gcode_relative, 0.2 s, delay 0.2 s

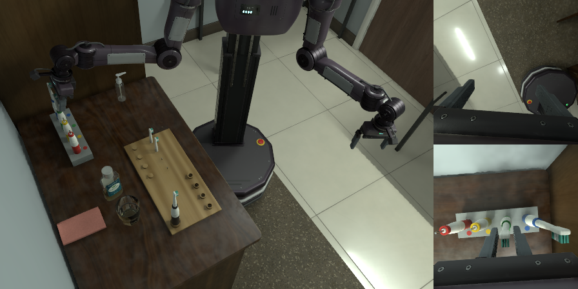R 246 -696 167, 13 -24 -96, -87 -49 0, 26. L 375 456 107, 0 0 -100, 0 -100 0, 110. Base. Camera 1217 -239 1256, -59 8 -80, 4 100 7

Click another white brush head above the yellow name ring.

T1 G91 G1 X12.2 Y46.7 Z-5.1
